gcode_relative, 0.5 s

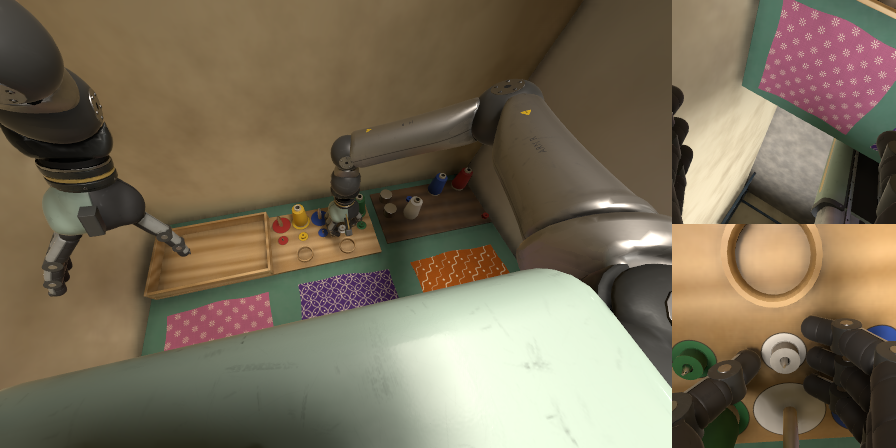R 476 -113 830, 0 0 -100, 0 100 0, 31, tips 0 -26 145, 23 20 146, 0 23 146, -23 20 146. L 314 288 1148, -31 29 -91, 25 -89 -37, 126, tips 0 76 145, 23 -74 147, 0 -74 147, -23 -74 147. Base. Head -12 60. Camera 118 -13 1490, 49 -10 -87, -21 -98 0

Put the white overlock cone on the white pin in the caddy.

T1 G91 G1 X-0.6 Y-0.1 Z33.7 A0.0 B0.0 C0.0 S30.9
T1 M100 (thumb) 0.0 3.0 0.0
T1 M100 (index) 0.0 1.1 0.4
T1 M100 (ring) 0.0 1.0 0.6
